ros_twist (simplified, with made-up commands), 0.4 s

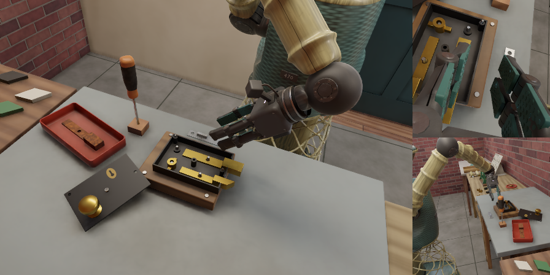R 670 -16 107, 11 -70 -71, -99 -15 -1, 37. Camera 1107 143 540, -64 -30 -70, -49 87 8

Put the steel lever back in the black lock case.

twist: {linear: {x: -0.104, y: -0.184, z: -0.065}, angular: {x: 0.00, y: 0.00, z: -0.02}}
gripper: {position: 0.037}
